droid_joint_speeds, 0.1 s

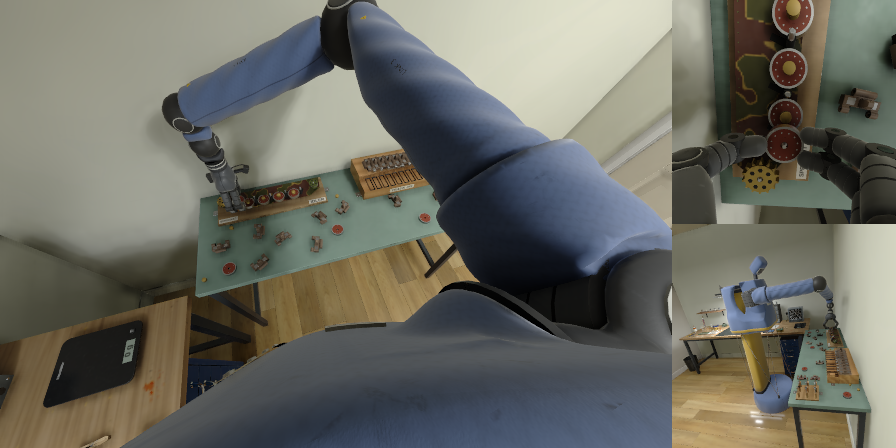R joints 95 0 -113 84 -68 7 -5, 739 188 861, 0 0 -100, -100 0 0, 35, tips 0 -31 159, 15 27 160, -15 27 160. Torso joints 731. Base. Head -16 57. Camera 125 -21 1533, 52 -15 -84, -27 -96 0

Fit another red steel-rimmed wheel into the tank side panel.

[-0.02, -0.01, -0.01, -0.01, 0.01, -0.01, -0.01, 0.86, 0.000, 0.000, 0.000, 0.000, 0.000, 0.000, 0.000, 0.000, 0.000, 0.000, 0.000, 0.000, 0.00, 0.00, 0.00]
